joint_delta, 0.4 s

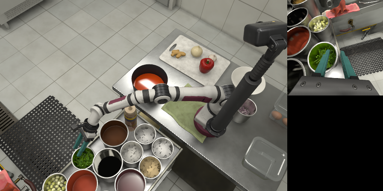R joints -46 72 45 35 44 116, 392 569 73, 3 68 -74, 93 -29 -23, 36. Camera -35 636 1156, 31 -40 -86, -76 -65 3

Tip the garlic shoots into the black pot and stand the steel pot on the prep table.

R500529481515488489500
